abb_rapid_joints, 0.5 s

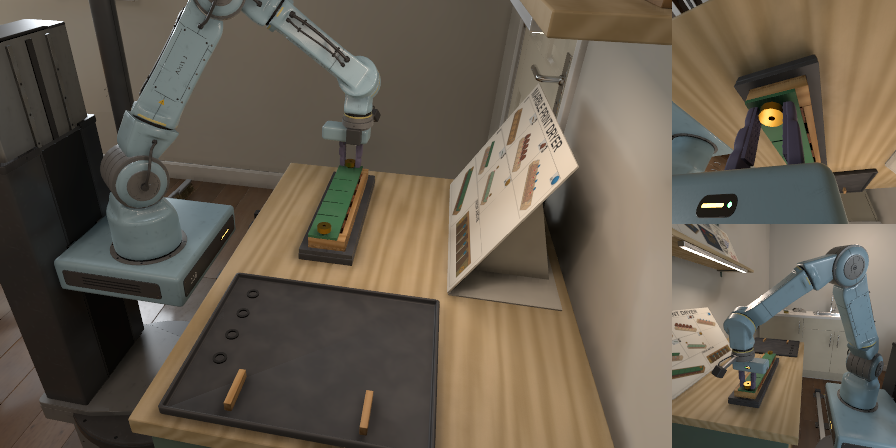R joints -46 28 -27 103 -1 61 90, 495 217 67, 0 0 -100, 100 -6 0, 25. Torso joints 354. Base. Camera 655 -872 575, -16 84 -53, 98 20 2
MoveAbsJ [-46.2,27.8,-26.8,103.5,-0.9,61.2,89.5], vmax, fine, tool0;
g_MoveTo 25.3;
Set_torso [353.7];
Set_base [0.0,0.0,0.0];

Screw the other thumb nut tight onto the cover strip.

MoveAbsJ [-58.5,31.2,-45.6,106.2,10.0,63.7,143.0], vmax, fine, tool0;
g_MoveTo 0.0;
Set_base [0.0,-0.2,0.0];
